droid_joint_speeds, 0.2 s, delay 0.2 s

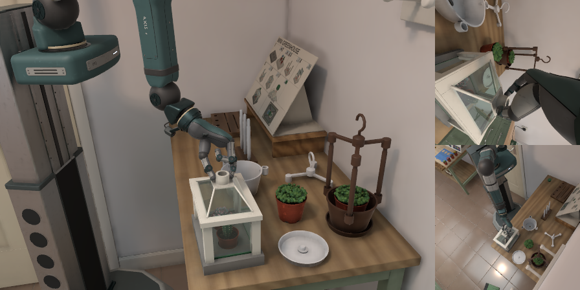R joints 23 57 122 -52 -62, 529 -220 197, 23 -67 -71, 93 37 -6, 15, tips 15 26 124, 15 68 125, 6 45 64. Torso joints 916. Base. Camera 679 -990 652, -18 88 -43, 98 17 -5

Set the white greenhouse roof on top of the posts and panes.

[0.00, 0.01, 0.01, -0.04, 0.01, 1.00, 0.000, 0.000, 0.000, 0.000, 0.000, 0.000, 0.000, 0.000, 0.000, 0.000, 0.000, 0.000, 0.00]
